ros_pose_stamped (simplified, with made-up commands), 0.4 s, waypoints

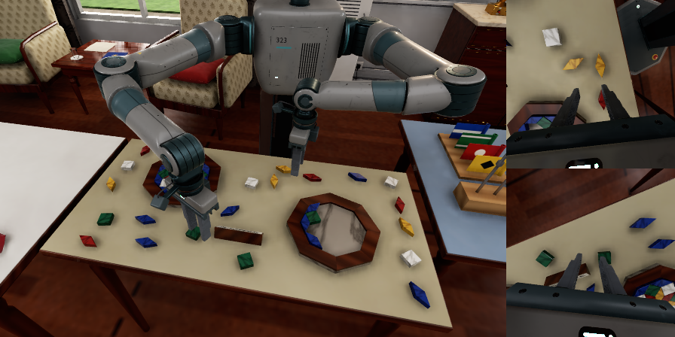R 680 -287 70, 0 0 -100, -64 -77 0, 40. L 427 -4 69, 0 0 -100, -93 36 0, 51. Base. Camera 1112 -145 695, -73 0 -68, -1 100 1
right_pose: {position: {x: 0.6804, y: -0.2869, z: 0.0698}, orientation: {x: -0.941, y: 0.337, z: 0.001, w: 0.002}}
right_gripper: {position: 0.0404}
left_pose: {position: {x: 0.4268, y: -0.0038, z: 0.0687}, orientation: {x: 0.567, y: -0.824, z: -0.002, w: 0.001}}
left_gripper: {position: 0.0511}
base: {forward: 0.0000, left: 0.0000, turn_left: 0.000}

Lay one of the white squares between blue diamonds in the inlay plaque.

right_pose: {position: {x: 0.6796, y: -0.4604, z: 0.0699}, orientation: {x: -0.831, y: 0.557, z: 0.003, w: 0.000}}
left_pose: {position: {x: 0.4371, y: -0.0856, z: 0.0634}, orientation: {x: 0.567, y: -0.824, z: 0.000, w: 0.001}}
base: {forward: -0.0001, left: 0.0001, turn_left: 0.000}
